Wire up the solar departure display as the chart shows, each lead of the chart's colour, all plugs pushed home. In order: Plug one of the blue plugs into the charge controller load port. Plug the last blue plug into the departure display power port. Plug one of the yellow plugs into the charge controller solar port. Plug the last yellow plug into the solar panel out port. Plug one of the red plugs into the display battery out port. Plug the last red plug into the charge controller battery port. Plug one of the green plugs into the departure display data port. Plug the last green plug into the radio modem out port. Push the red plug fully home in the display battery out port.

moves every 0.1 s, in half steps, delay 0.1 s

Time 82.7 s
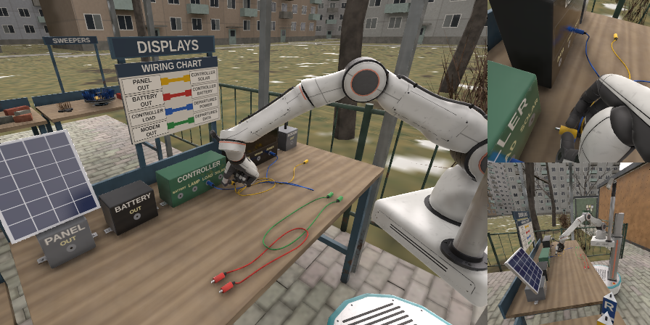C526 R486640482459590516572520567000t525551654i526580657m509564589r486561580l469559572e577527419

Rt501505498i501495497
R502498502t501504499i501495498
R494496508502502502500
R484496516t501504498
R476496524502502502500
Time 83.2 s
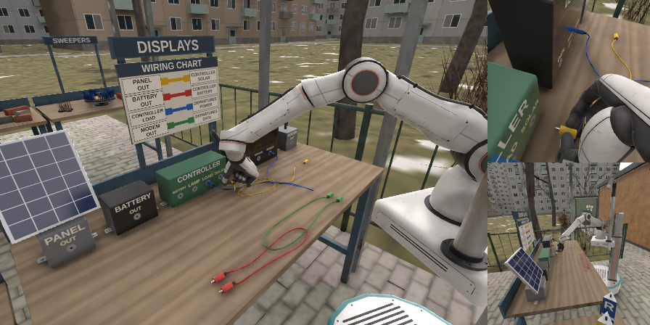C526 R485640483459589517572521567001t525551655i526580657m509564589r486561580l469559572e577527420

R476498526502502502500t501505498
R480498522
R484498518t501506498i501494497
R488498512500500502500t501505498i501495497
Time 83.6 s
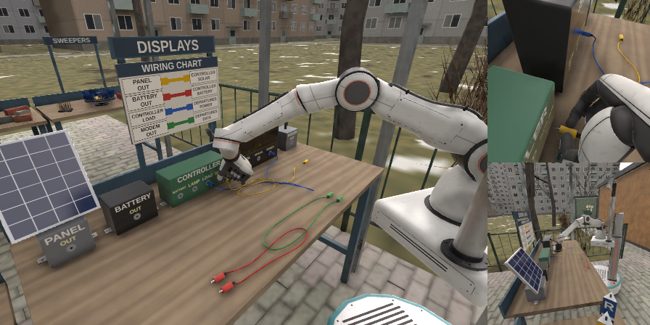C526 R480639489458589519573521566001t525550655i526580657m509564589r486561580l469559572e574534422

R492496506
R498496502
hold
Rt502506498i501494497
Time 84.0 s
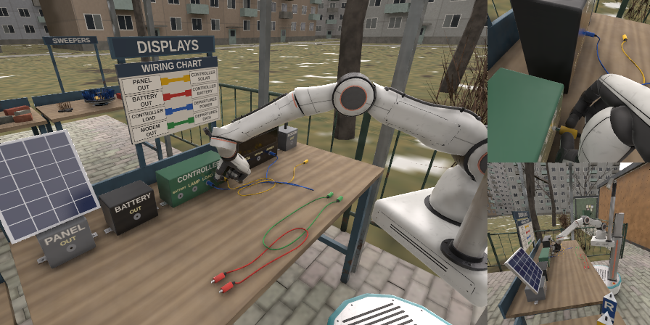C526 R478639490458589518573521566000t525550655i526580657m509564589r486561580l469559572e574537423

Rt502507497i501493496
Rt502510496i502490495m500499501l500500501
R500496502t503517492i503484491m500499502r500500501
R498496502t504525487i505477486
